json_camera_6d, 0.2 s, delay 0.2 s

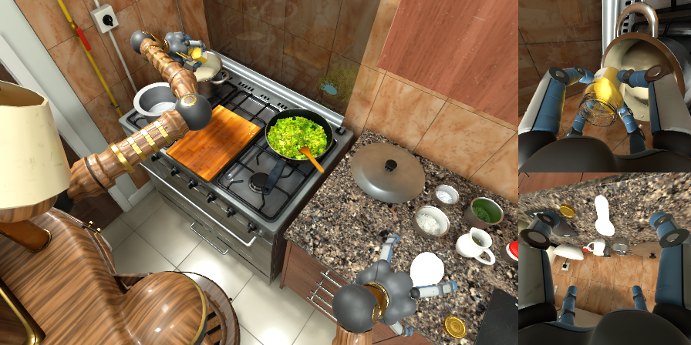R 354 278 782, 64 12 76, -6 -98 20, 195, tips 0 -110 179, 109 0 179, 0 109 179, -109 0 179. L -277 -520 1365, 50 -18 84, 29 96 4, 65, tips 0 44 178, 40 0 178, 0 -41 178, -43 0 178. Camera 1946, -1 -55 -83
{"right": {"position": [0.354, 0.278, 0.782], "rotation": [-0.769, 0.169, 0.617, -0.056, -0.978, 0.199], "gripper": 0.195, "thumb": [0.000, -0.110, 0.179], "index": [0.109, 0.000, 0.179], "middle": [0.000, 0.109, 0.179], "ring": [-0.109, 0.000, 0.179]}, "left": {"position": [-0.277, -0.520, 1.365], "rotation": [0.814, -0.228, -0.534, 0.291, 0.956, 0.036], "gripper": 0.065, "thumb": [0.000, 0.044, 0.178], "index": [0.040, 0.000, 0.178], "middle": [0.000, -0.041, 0.178], "ring": [-0.043, 0.000, 0.178]}}

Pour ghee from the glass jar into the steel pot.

{"right": {"position": [0.354, 0.278, 0.782], "rotation": [-0.769, 0.169, 0.617, -0.055, -0.978, 0.199], "gripper": 0.195, "thumb": [0.000, -0.110, 0.179], "index": [0.109, 0.000, 0.179], "middle": [0.000, 0.109, 0.179], "ring": [-0.109, 0.000, 0.179]}, "left": {"position": [-0.263, -0.545, 1.390], "rotation": [0.738, -0.195, -0.646, 0.372, 0.916, 0.149], "gripper": 0.050, "thumb": [0.000, 0.014, 0.164], "index": [-0.004, -0.001, 0.153], "middle": [0.002, 0.004, 0.151], "ring": [0.002, -0.002, 0.153]}}
